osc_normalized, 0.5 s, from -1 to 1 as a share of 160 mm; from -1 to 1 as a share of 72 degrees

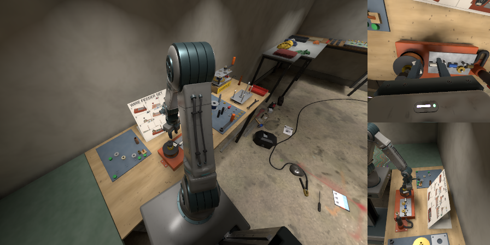R 430 -93 137, 0 0 -100, 33 -94 0, 41. Base. Camera -9 108 765, 57 -36 -73, -54 -84 0

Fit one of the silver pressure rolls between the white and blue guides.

[0.182, 0.669, -0.077, 0.000, -0.003, 0.095, 0.26, 0.000, 0.000, 0.000]
